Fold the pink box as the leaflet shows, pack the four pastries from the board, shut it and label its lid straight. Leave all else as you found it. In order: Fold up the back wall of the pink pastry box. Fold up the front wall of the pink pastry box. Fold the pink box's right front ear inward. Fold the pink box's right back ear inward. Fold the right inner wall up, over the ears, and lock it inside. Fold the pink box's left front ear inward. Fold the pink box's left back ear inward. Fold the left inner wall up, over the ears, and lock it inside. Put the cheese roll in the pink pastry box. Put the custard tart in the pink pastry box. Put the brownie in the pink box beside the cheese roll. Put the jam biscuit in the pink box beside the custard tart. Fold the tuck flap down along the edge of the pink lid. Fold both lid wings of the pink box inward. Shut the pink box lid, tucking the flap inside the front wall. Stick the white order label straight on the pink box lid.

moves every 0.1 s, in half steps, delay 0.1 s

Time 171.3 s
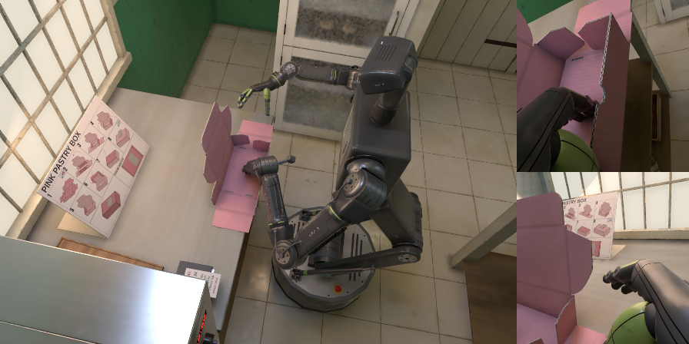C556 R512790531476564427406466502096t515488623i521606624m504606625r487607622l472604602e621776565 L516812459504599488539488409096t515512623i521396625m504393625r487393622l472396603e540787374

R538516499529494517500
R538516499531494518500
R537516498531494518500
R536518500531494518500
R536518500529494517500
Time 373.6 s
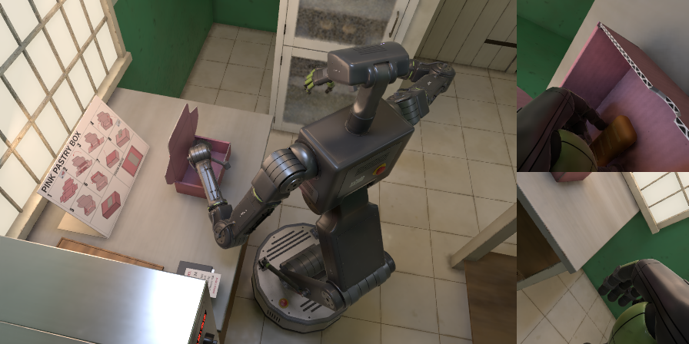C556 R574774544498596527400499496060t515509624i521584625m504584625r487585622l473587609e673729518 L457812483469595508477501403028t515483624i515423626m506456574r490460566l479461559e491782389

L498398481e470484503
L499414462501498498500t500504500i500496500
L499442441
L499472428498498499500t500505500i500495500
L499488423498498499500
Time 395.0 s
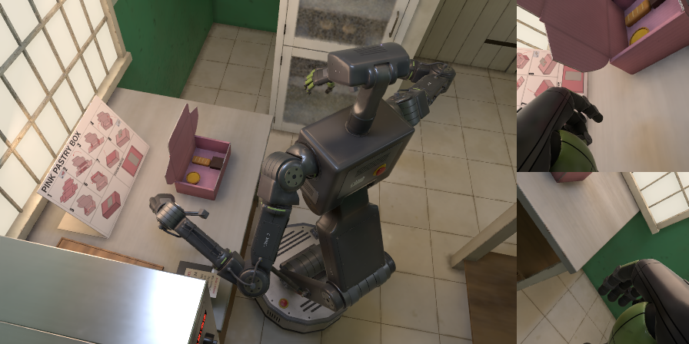C556 R574773544498596527400499496060t515509624i521584625m504584625r487585622l473587609e673729519 L431788404472596495523502403048t515497624i515410626m506456574r490460566l478461560e508767348

L405500454498478499500
L405500454499478502500
L404498456499476502500
L405496457500474500500
L404488460500470500500
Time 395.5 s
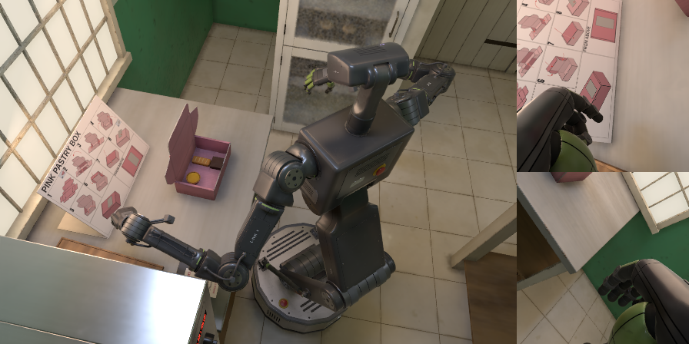C556 R574773544498596527400499496060t515509624i521584625m504584625r487585622l473587609e673729519 L404788391475596489545502411048t515497624i515410626m506456574r490460566l478461560e492762351

L404480465500466500500
L408474469500464500500
L414470474499462502500
L417466478499462502500
L418466481500462500500
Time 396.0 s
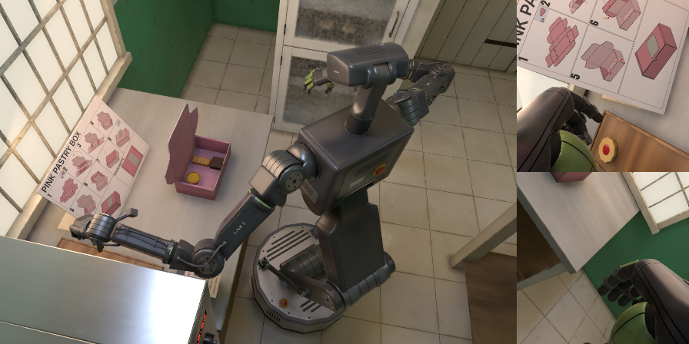C556 R574773544498596527400499496060t515509624i521584625m504584625r487585622l473587609e673729519 L379782382481597483572502431048t515497624i515410626m506456574r490460566l478461560e475751358

L419466483500462500500
L425466484500466500500
L454476488499478502500
L485488495
hold
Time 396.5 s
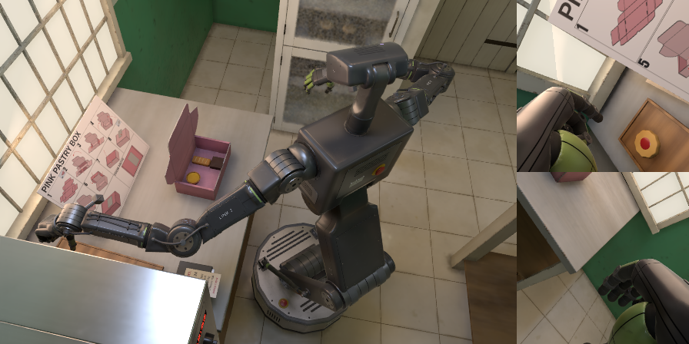C556 R574773544498596527400499496060t515509624i521584625m504584625r487585622l473587609e673729519 L363776378487597479587501450048t515497624i515410626m506456574r490460566l478461560e463739365

hold
hold
hold
L492494498500494500500
L479488496500490500500
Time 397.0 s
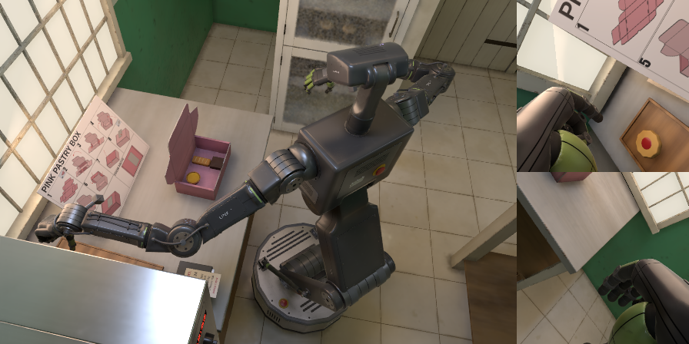C556 R574773544498596527400499496060t515509624i521584625m504584625r487585622l473587609e673729519 L363776378487597479588501452048t515497624i515410626m506456574r490460566l478461560e463738365

L474484494500488500500
L474486494500488500500e477464524
L475486492500488500500e476466530
L478484491500488500500e477474537
L487488495
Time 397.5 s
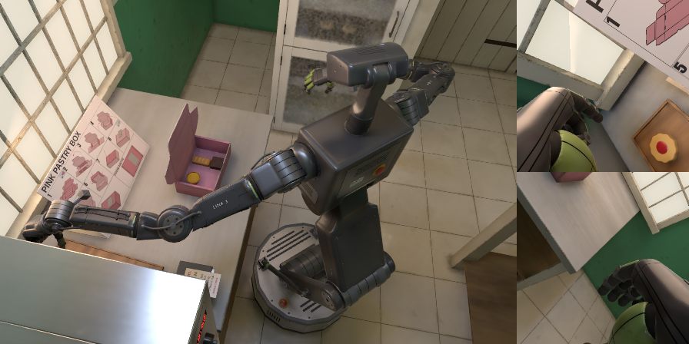C556 R574773544498596527400499496060t515509624i521584625m504584625r487585622l473587609e673729518 L355772376490597478593501462048t515497624i515410626m506456574r490460566l478461560e456730373

hold
hold
hold
hold
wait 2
L504496500
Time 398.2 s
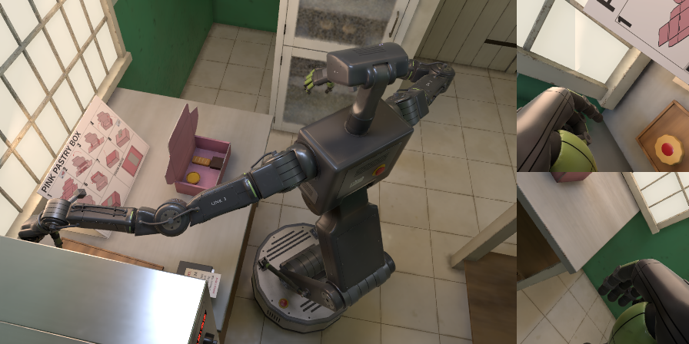C556 R574773544498596527400499496060t515509624i521584625m504584625r487585622l473587609e673729518 L354772376490597478593501463048t515497624i515410626m506456574r490460566l478461560e456729375

hold
hold
hold
hold
Le501508507
Le500514513
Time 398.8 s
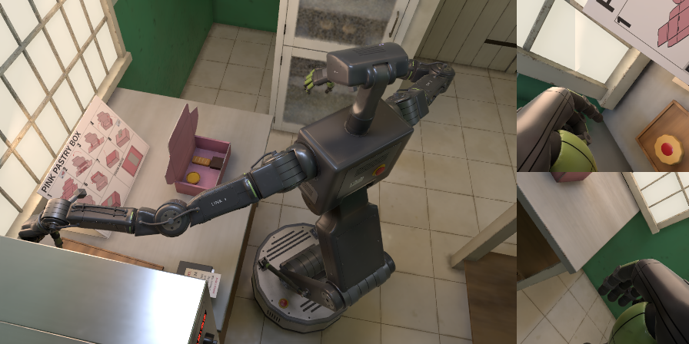C556 R574773544498596527400499496060t515509624i521584625m504584625r487585622l473587609e673729518 L355772376490597478593501463048t515497624i515410626m506456574r490460566l478461560e456730375

Le501516516
hold
Le500508509
hold
hold
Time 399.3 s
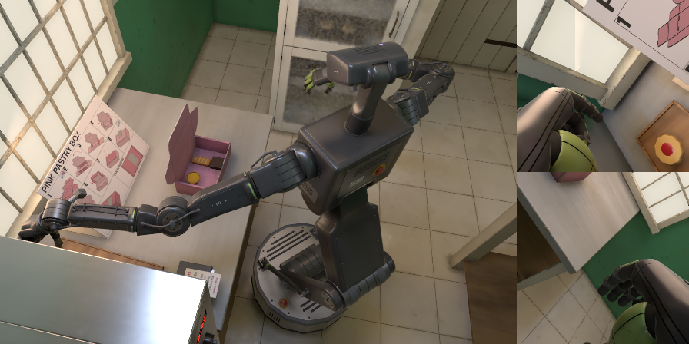C556 R574774544498596527400499496060t515509624i521584625m504584625r487585622l473587609e673729518 L355772376490597478593501463048t515497624i515410626m506456574r490460566l478461560e456733378

hold
L504496500
hold
R503506499 L503504499
R503518499e500518500 L503516499e499518502
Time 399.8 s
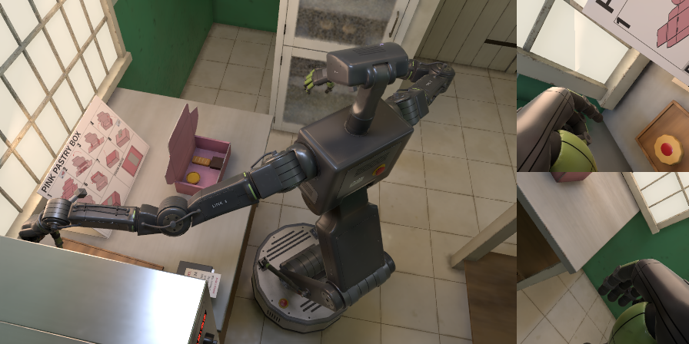C556 R574774544498596527400499496060t515509624i521584625m504584625r487585622l473587609e673729518 L355773376490597478593501463048t515497624i515410626m506456574r490460566l478461560e456733377

R503534499e500536500 L503532499e500538500
R503546499e500548500 L504544500e500548500
R503552499e500548500 L503550499e502548501
R503550499e500546500 L502548501e500546500
R502544501e500544500 L502542501e500544500
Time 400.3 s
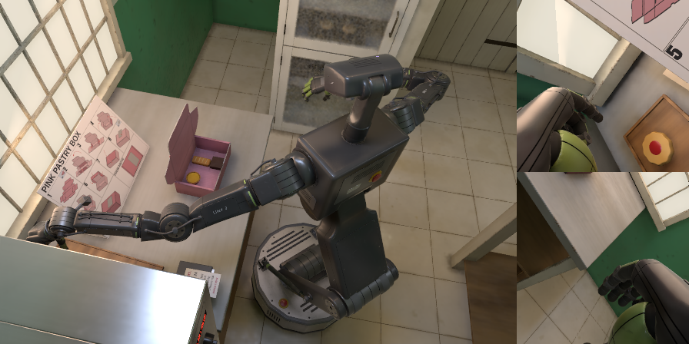C556 R574787544498596527400499496060t515509624i521584625m504584625r487585622l473587609e673741518 L355786376490597478593501463048t515497624i515410626m506456574r490460566l478461560e456745378

R502540501e500544500 L503536499e500544500
R503540499e500544500 L503538499e500544500
R503542499e500544500 L503542499e500544500
R502540501e500544500 L503538499e500544500
R502530501e499542502 L502528501e500540500
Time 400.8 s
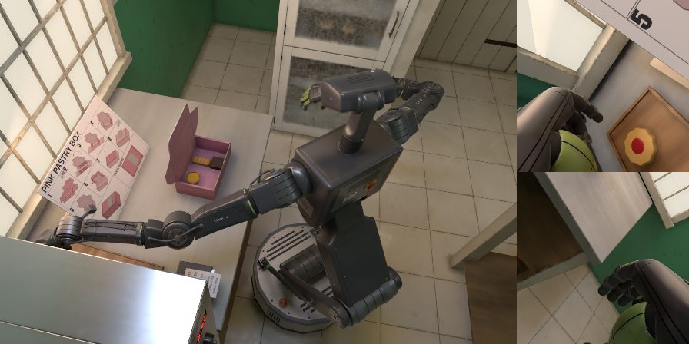C556 R574799544498596527400499496060t515509624i521584625m504584625r487585622l473587609e673753518 L355797375490597478593501463048t515497624i515410626m506456574r490460566l478461560e456757378

R502516501e499528502 L502514501e500524500
hold
hold
hold
hold
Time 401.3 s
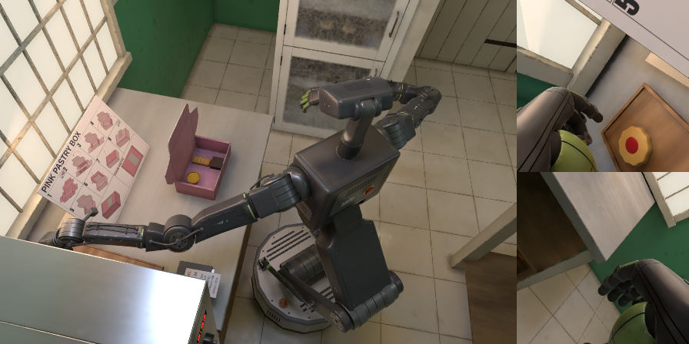C556 R574801544498596527400499496060t515509624i521584625m504584625r487585622l473587609e673756519 L355799375490597478593501463048t515497624i515410626m506456574r490460566l478461560e456760377

hold
L504522502500498500500
L503544504
L501546503
L502536501
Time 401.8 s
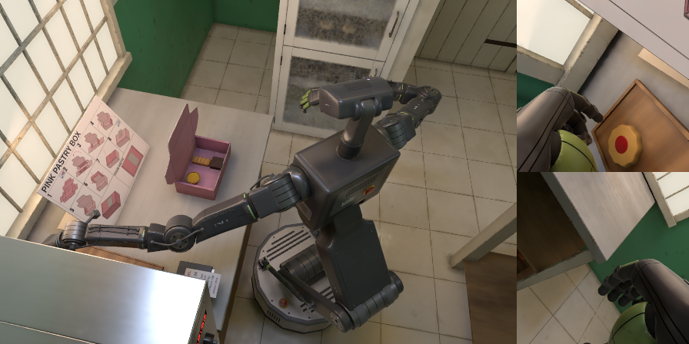C556 R574801544498596527400499496060t515509624i521584625m504584625r487585622l473587609e673756519 L355807376491597478593501464048t515497624i515410626m506456574r490460566l478461560e456763379

L504530502
L504528502
L502518501
hold
L503506499500500500500i501498500
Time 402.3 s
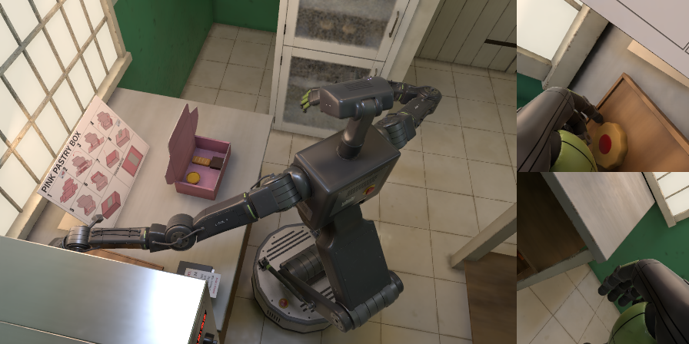C556 R574801544498596527400499496060t515509624i521584625m504584625r487585622l473587609e673756519 L355812376490597478593502464048t515496624i514410626m506456574r490460566l478461560e456764380

hold
hold
L503504499
L504502502t500494500i500504499
L504500502t500488500i500511500
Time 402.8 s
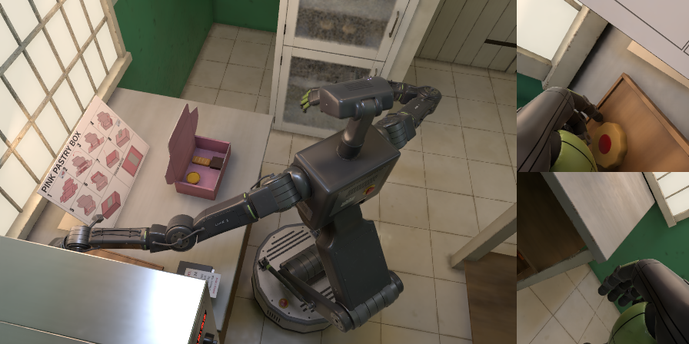C556 R574801544498596527400499496060t515509624i521584625m504584625r487585622l473587609e673756519 L355812376490597478593502464048t514496624i515409625m506456574r490460566l478461560e456765379

Lt501488500i500512500
Lt501488500i500513500
Lt501494500i500508500
Lt501497500i500503500m500500499l500500499
Lt501496500i501503500m500500497r500500497l501500497
L503496499t501494499i501505499
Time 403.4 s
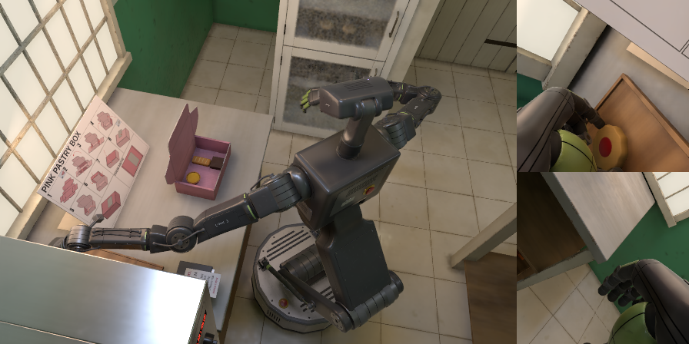C556 R574801544498596527400499496060t515509624i521584625m504584625r487585622l473587609e673756519 L355812376490597478593502464033t514487624i514421625m506456574r490460565l478461559e457765379

L503488499i501506499m500500497r500500497l501499497
L500464500t501494499m500500497r500500497l500500498
L500446500
L502458501m500500497r500499498l500499498
hold
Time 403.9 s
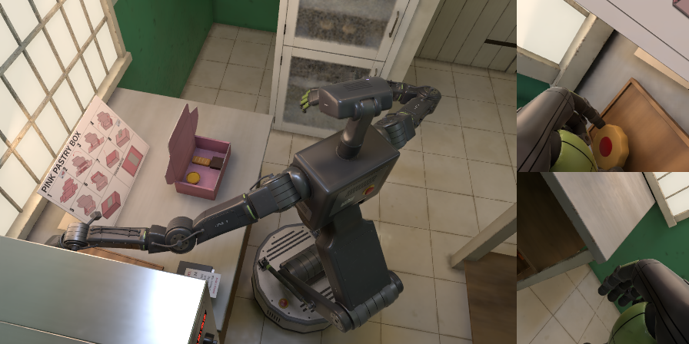C556 R574801544498596527400499496060t515509624i521584625m504584625r487585622l473587609e673756518 L355805376490597478593502464032t515486624i515421625m506456569r490460561l479461555e456763378

hold
hold
hold
Lm500500499r499499499
R503492499e500492500 L504488500e500492500
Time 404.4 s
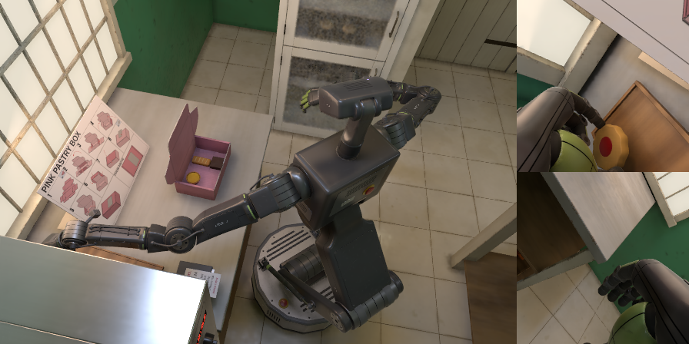C556 R574801544498596527400499496060t515509624i521584625m504584625r487585622l473587609e673756519 L355804376490597478593502464032t515486624i515421625m506456567r490459560l479460554e456763378

R503478499e500478500 L503474499e500478500
R502462501e500464500 L502460501e500464500
R502452501e499456502 L502450501e500456500
R502446501e499454502 L503444499e498452499
R503450499e499456502 L503448499e500454500
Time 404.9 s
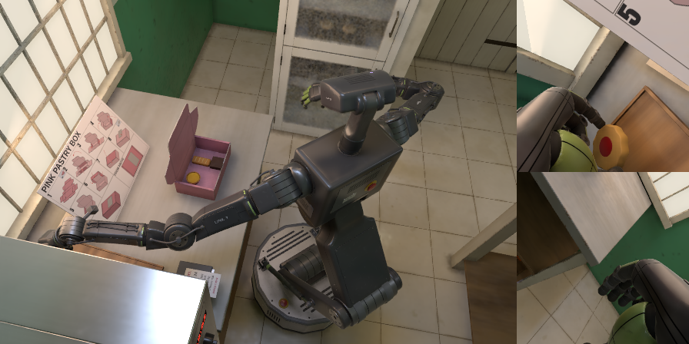C556 R574792544498596527400499496060t515509624i521584625m504584625r487585622l473587609e673747519 L355795376490597478593502464032t515486624i515421625m506456566r490458559l479460554e456753377

R503454499e500458500 L502452501e500456500
R502460501e500460500 L504458502e500460500
R502458501e500458500 L502456501e500458500
R502460501e500460500 L503458499e499460502
R503460499e500460500 L503458499e500460500
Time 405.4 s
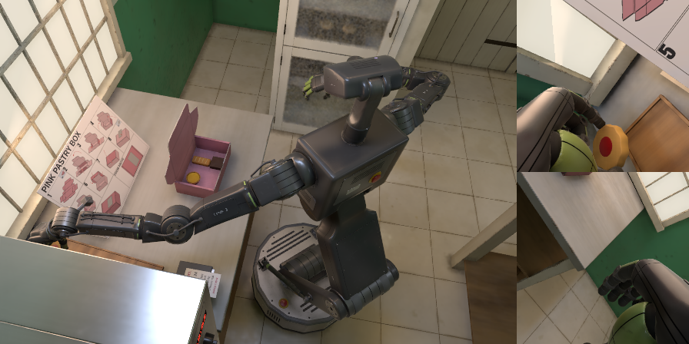C556 R574779544498596527400499496060t515509624i521584625m504584625r487585622l473587609e673735519 L355782376490597478593502464032t515486624i515421625m506456566r490458559l479460554e456741377

R503464499e500462500 L504464502e500462500
R503476499e500468500 L503474499e501468503
hold
hold
Lt500494500l500500499
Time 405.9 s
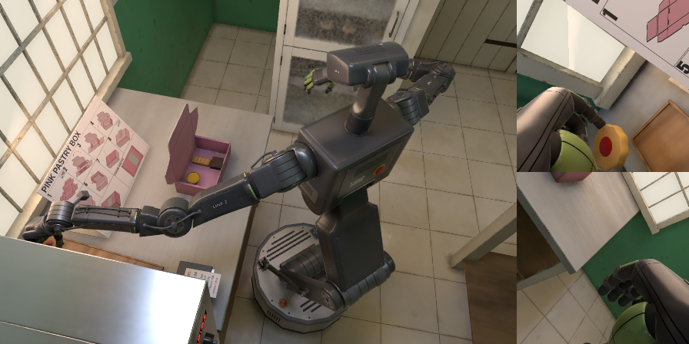C556 R574774544498596527400499496060t515509624i521584625m504584625r487585622l473587609e673729518 L355777377490597478593502464032t515486624i515421625m506456566r490458559l479460554e456735378

hold
hold
L521500506500508500500
L541506512500518500500e532548464
L549510509500520500500e537556467
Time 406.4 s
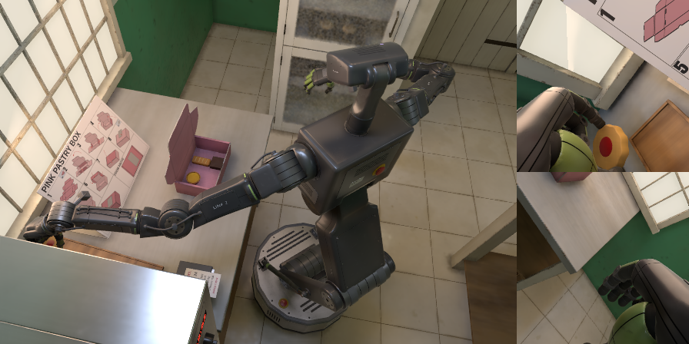C556 R574774544498596527400499496060t515509624i521584625m504584625r487585622l473587609e673729518 L357777378489597478591501460032t515486624i515421625m506456566r490458559l478460553e460740373

L555510510499522502500e541556467
L571516516499530502500
L580518518500536500500
L582518519498536499500
L584518520498536499500
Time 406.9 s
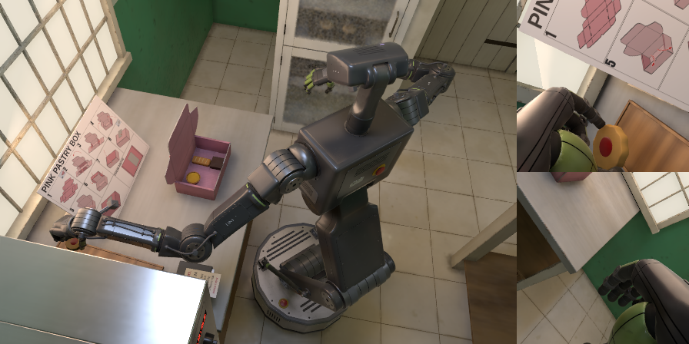C556 R574774544498596527400499496060t515509624i521584625m504584625r487585622l473587609e673729518 L375782382481596481577502436032t515486624i515421625m506456566r490458559l478460553e474757364

L585520523500538500500e557538471
L588518526500538500500e559532472
L592514531500536500500
L595512537500534500500
L597508543500530500500
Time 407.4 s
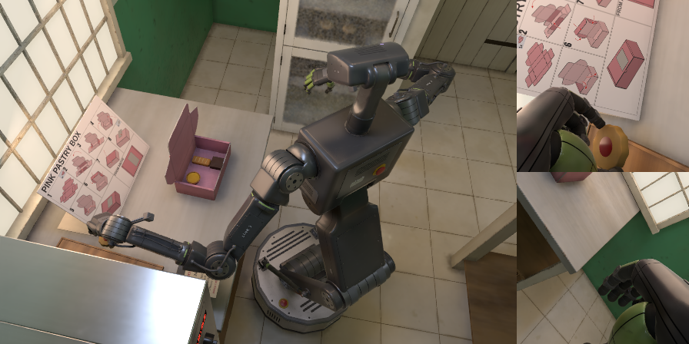C556 R574773544498596527400499496060t515509624i521584625m504584625r487585622l473587609e673729519 L399787388474596487551502414032t515486624i515421625m506456566r490458559l478460553e491767357

L597502547501528498500
L594500550501526498500
L594498550500524500500
L595498551501524498500
L594498550501522498500
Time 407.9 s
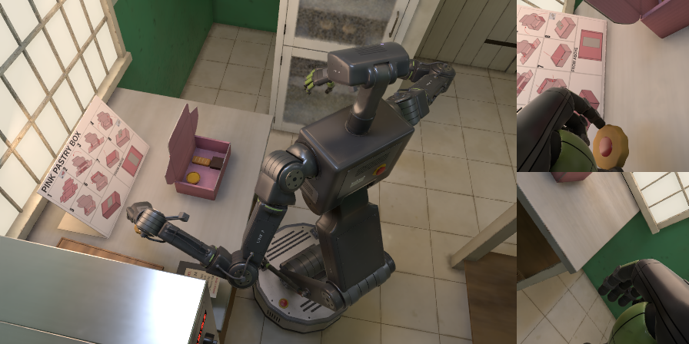C556 R574773544498596527400499496060t515509624i521584625m504584625r487585622l473587609e673729519 L425787401471595492529501404032t515486624i515421625m506456566r490458559l478460553e507772354

L593498552501522498500t499494500i501506500
L588498556500524500500
L579498565500526500500e521512506
L567498576501528498500e500512513
L550498588501528498500
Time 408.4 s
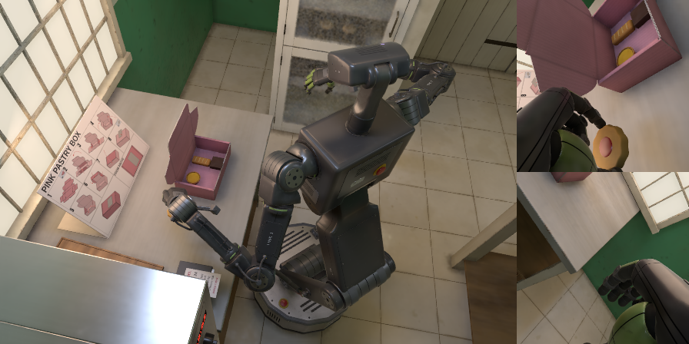C556 R574774544498596527400499496060t515509624i521584625m504584625r487585622l473587609e673729519 L449787416469595498506500400032t513486625i516421625m506456566r490458559l478460553e515775355

L534498596500528500500
L525500600500526500500
L525504600500522496500
L532508597500516491500e447512556
L536514592501510489500t501494499e462518561
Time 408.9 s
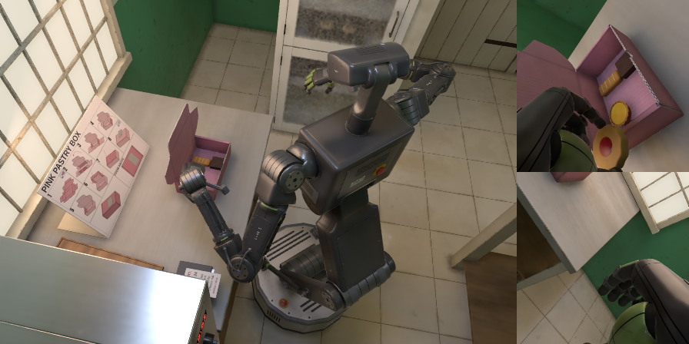C556 R574773544498596527400499496060t515509624i521584625m504584625r487585622l473587609e673729519 L458788443472596504483499401032t513486625i516421625m506456566r490458559l478460553e500777365

L537524586500506487500e476520560
L534544566500504487500
L523564539
L513576513502502496500
L509572500
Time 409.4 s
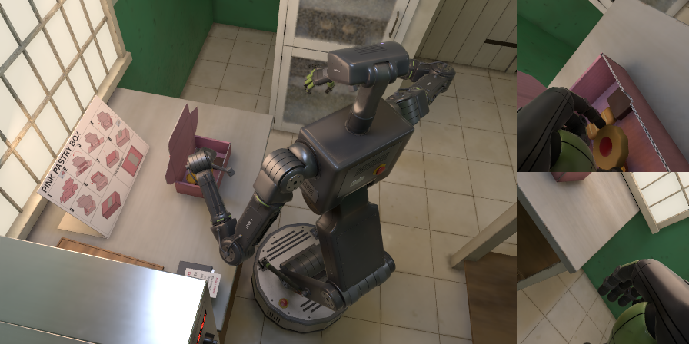C556 R574774544498596527400499496060t515509624i521584625m504584625r487585622l473587609e673729519 L467800461481598505478500402032t514486624i516421626m506456566r490458559l478460553e500782374

L504560496
L502544496
L501526498t501497500i500503500e517508502
L500510500t500499500i500501500e510506503
Lt500502500i500498500
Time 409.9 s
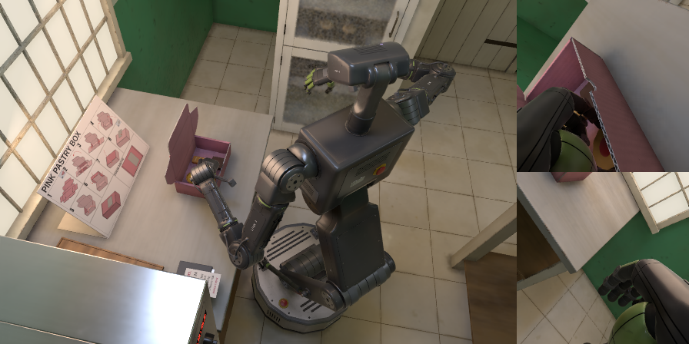C556 R574774544498596527400499496060t515509624i521584625m504584625r487585622l473587609e673729519 L468813461481598505478501403032t514486624i515421626m506456566r490458559l478460553e506783373

Lt500504500i500496500
Lt500508500i500491500m500500502r500501501l500500501
Lt501507500i500493500m500500505r500502503l501501503
Lt501504500i500494500m500500506r500501505l501502503
Li500499500m500500505l501502503
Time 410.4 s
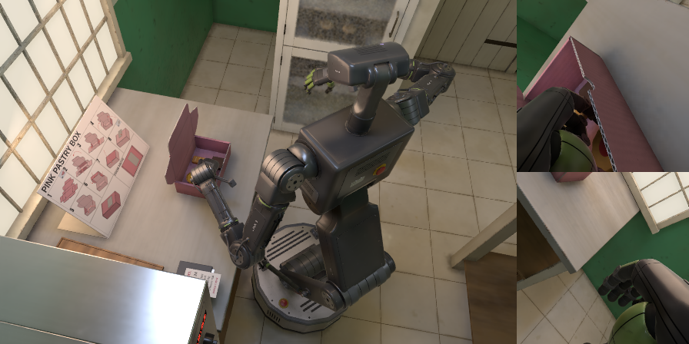C556 R574774544498596527400499496060t515509624i521584625m504584625r487585622l473587609e673729519 L467813461481598505478501403044t514494624i515413626m506457570r490460561l478460555e506783373

L499480497r500499503l500500502
L498442499r500500502l500500502
L499414502m500500501
L502406505r500501501l501500502
L510410516500504500500t500497500i500502500e454492533
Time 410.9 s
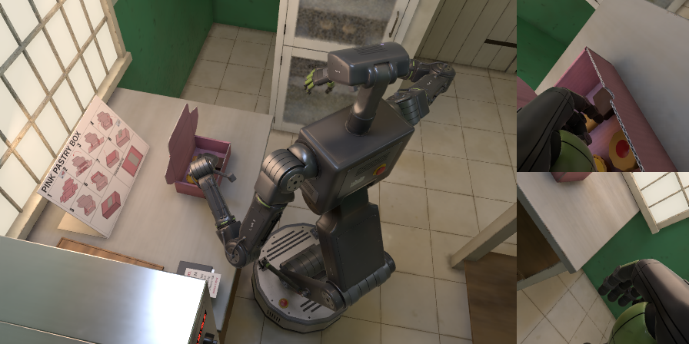C556 R574774544498596527400499496060t515509624i521584625m504584625r487585622l473587609e673729519 L468800461481598505478501403045t515495624i515412626m506457574r490460565l478462559e498781375

L523422534501510503500t500494500i500505500m500500498r500500498l500499499e454496551
L535436551500514504500t500499500i500501500m499500500r500500501l500499500e455496562
L540448563500516504500t500494500i500505500m500500499r500500499l500499499e458496573
L543454569501516503500t500501500i500499500m500500501r500500501l501500501e466494581
L546458568501518503500e473494585
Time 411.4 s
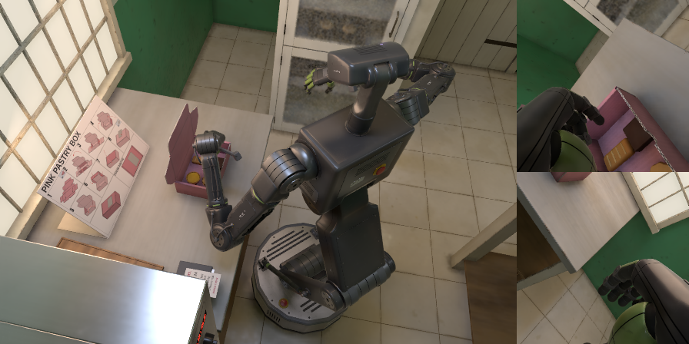C556 R574774544498596527400499496060t515509624i521584625m504584625r487585622l473587609e673729519 L476782474479597508467500406038t515489624i515417626m506457573r490460565l478460559e487780393

L546458568503518504500t500502500i500499500m500500501r500500501e478492588
L546458568503518504500e483488590
L538464553501514503500e491486576
L519480525
L504494504502502501500
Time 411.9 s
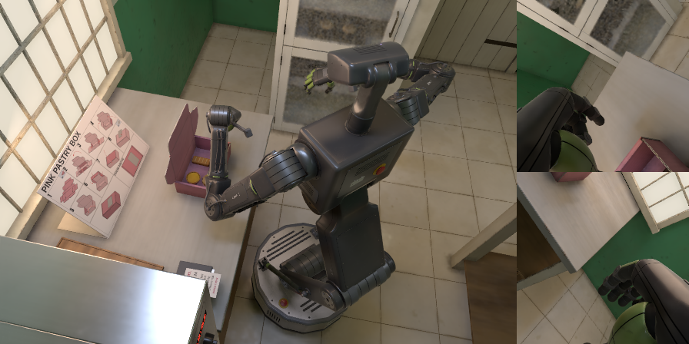C556 R574774544498596527400499496060t515509624i521584625m504584625r487585622l473587609e673729518 L487772491477597511454499411040t515491624i515415626m506457574r490460566l479461560e483777413

hold
hold
hold
L499500497
L497502496
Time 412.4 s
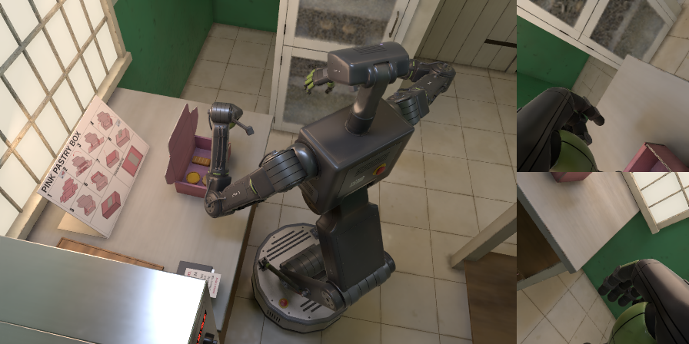C556 R574774544498596527400499496060t515509624i521584625m504584625r487585622l473587609e673729518 L487772491477596512453500412040t515491624i515416626m506457574r490460566l479461560e483777413

L496500496
hold
hold
hold
B500499504
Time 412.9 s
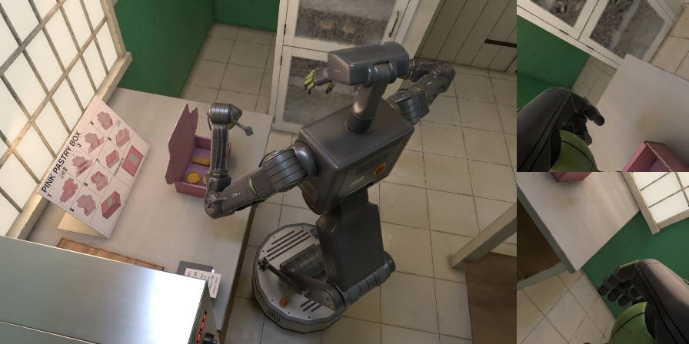C556 R574774544498596527400499496060t515509624i521584625m504584625r487585622l473587609e673729518 L486772491477597512453500412040t515491624i515416626m506457574r490460566l479461560e483777412

B500497512
B501494524
B502492535
B502490545
B502487553
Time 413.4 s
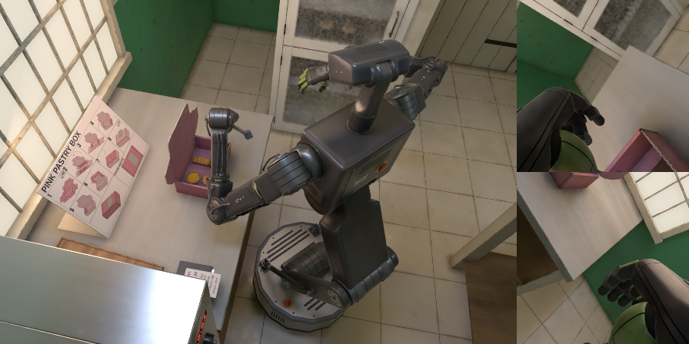C556 R564774545495596527401499486060t515509624i521584625m504584625r487585622l473587609e665729530 L482772483476597509463500407040t515491624i515416626m506457574r490460566l479461560e487777405

B502485561
B503484568
B503483573
B503483576
L501500498 B504482577
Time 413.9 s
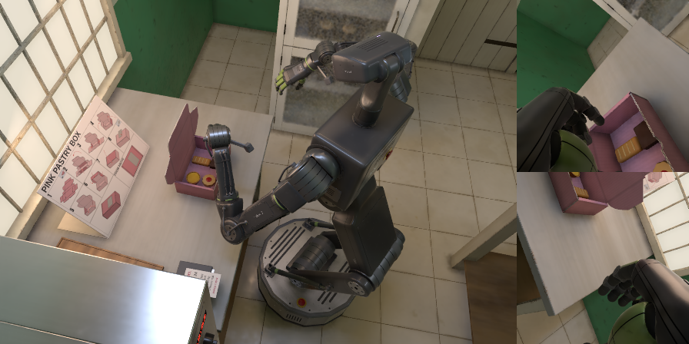C556 R539774543488596524408499460060t515509624i521584625m504584625r487585622l473587609e641729555 L476772462474597503488500401040t515491624i515416626m506457574r490460566l479461560e501777387

B504482577
B503482575
B503484572
B503485567
B503486560
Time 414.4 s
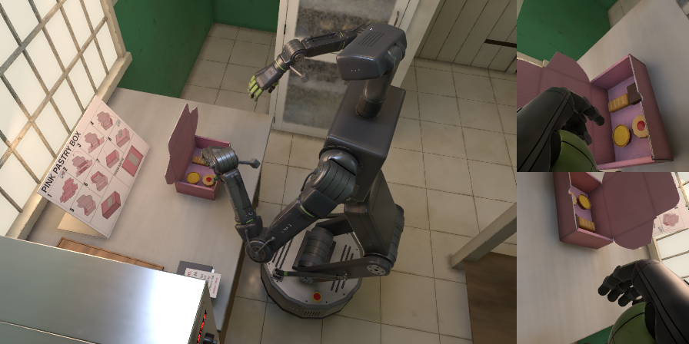C556 R514774534482596520423499436060t515509624i521584625m504584625r487585622l473587609e608729574 L476772439474597495517500401040t515491624i515416626m506457574r490460566l479461560e521777374

B502487552
B502490543
B501492533
B501495522
B500498511
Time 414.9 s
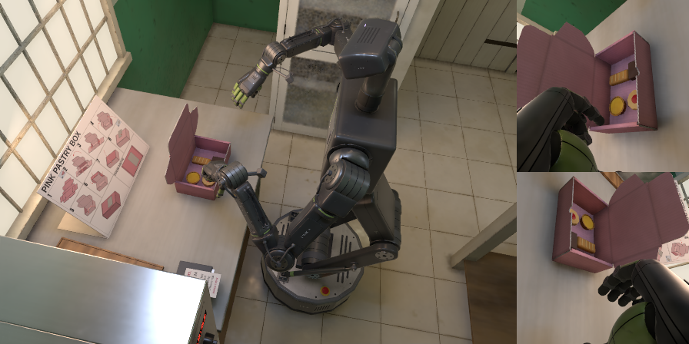C556 R501774526479596517434499425060t515509624i521584625m504584625r487585622l473587609e588729580 L478772427475597491531500405040t515491624i515416626m506457574r490460566l479461560e533777369

hold
hold
hold
hold
hold
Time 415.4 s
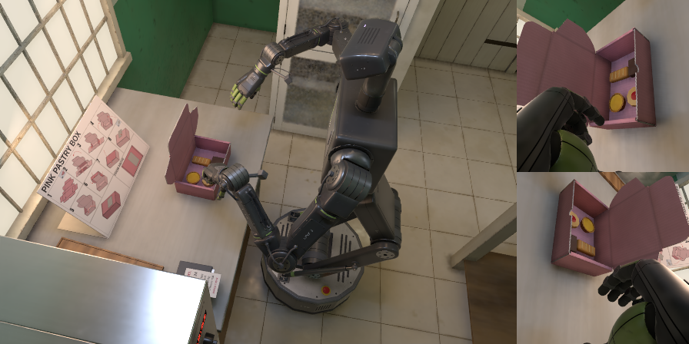C556 R501774526479596517434499425060t515509624i521584625m504584625r487585622l473587609e588729580 L479772426475597491532500405040t515491624i515416626m506457574r490460566l479461560e533777369

R501504498 L501504498
R502516496e500518500 L501518498e500518500
R502532496e500536500 L502534496e500536500
R503544499e500546500 L504544497e503544499
R503544499e500544500 L503544499e503542499
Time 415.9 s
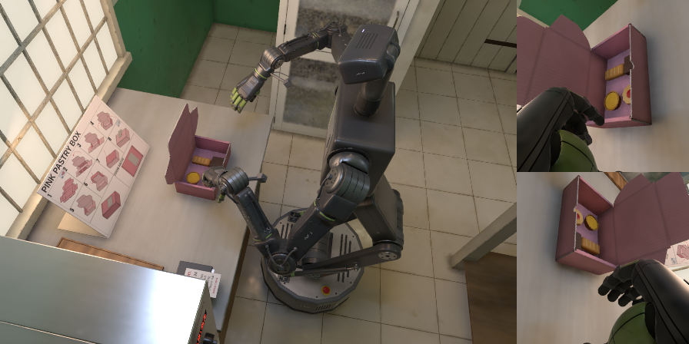C556 R501781526479596517434499425060t515509624i521584625m504584625r487585622l473587609e588735580 L479779426475597491532500405040t515491624i515416626m506457574r490460566l479461560e534784369

R501540498e500542500 L501540498e500542500
R501528498e497538501 L501530498e492538503
R501510498e497522501 Le492520503
hold
hold
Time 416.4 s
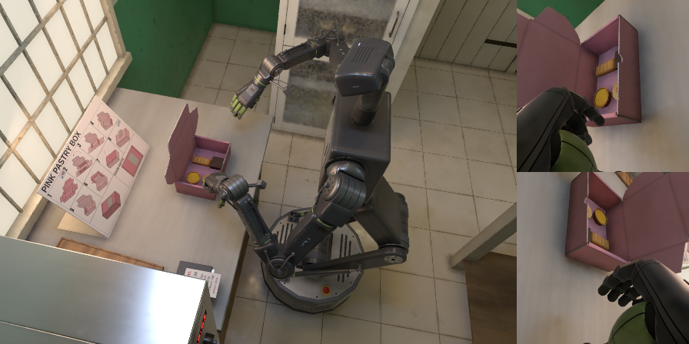C556 R501787526479596517434499425060t515509624i521584625m504584625r487585622l473587609e588743580 L478786426475596491532500405040t515491624i515416626m506457574r490460566l479461560e533791369

hold
hold
hold
Lt500502500i501497500m500500504
Lt500509501i503490501m499496521
Lt501512500i505486500m498475542
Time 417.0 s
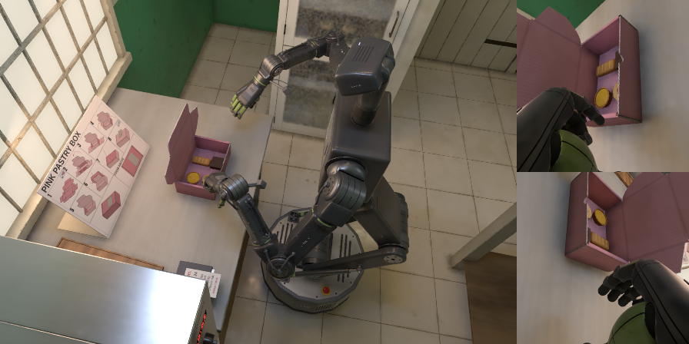C556 R501787526479596517434499425060t515509624i521584625m504584625r487585622l473587609e588742580 L479786426475597491532500405045t515494625i516411626m506457581r490460566l479461560e533791369

Lt501513499i506483498m500452543
Lt501508499i505489498m501444527
Lt500506500
Lt500505500m501482501
Lt499505499m500494500
